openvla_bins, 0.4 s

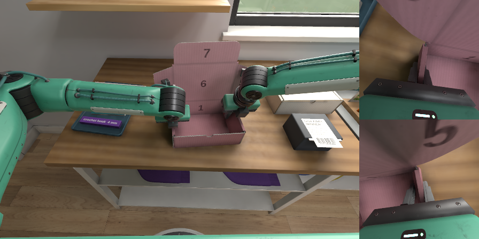R 197 -16 654, -4 40 92, 100 -4 5, 21. L -27 4 655, -3 23 97, 100 -5 4, 10. Base. Head -1 49. Camera 516, 0 -66 -75

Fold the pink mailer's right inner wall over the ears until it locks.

129 129 127 163 127 130 22 128 128 128 128 128 128 21 128 128 128 128 128
